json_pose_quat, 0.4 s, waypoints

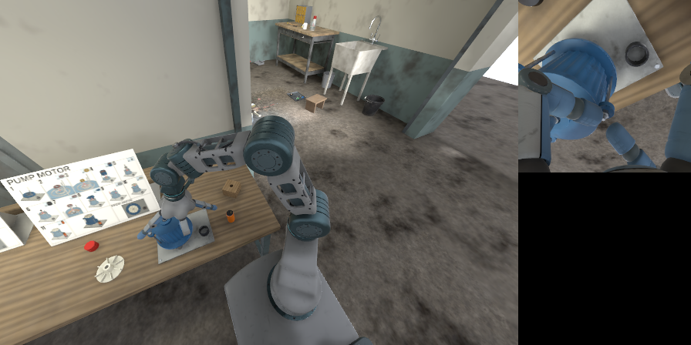R 390 278 140, -3 19 -98, -99 -17 0, 13, tips 0 -16 127, 124 0 138, 0 16 128, -124 0 138. Base. Camera 13 132 733, 62 -27 -74, -39 -92 0
{"arm": {"position": [0.390, 0.278, 0.140], "rotation": [0.063, -0.760, 0.643, 0.073], "gripper": 0.013, "thumb": [0.000, -0.016, 0.127], "index": [0.124, 0.000, 0.138], "middle": [0.000, 0.016, 0.128], "ring": [-0.124, 0.000, 0.138]}, "base": [0.000, 0.000, 0.000]}

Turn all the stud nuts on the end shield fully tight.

{"arm": {"position": [0.391, 0.278, 0.133], "rotation": [0.064, -0.759, 0.644, 0.073], "index": [0.125, 0.000, 0.138]}}
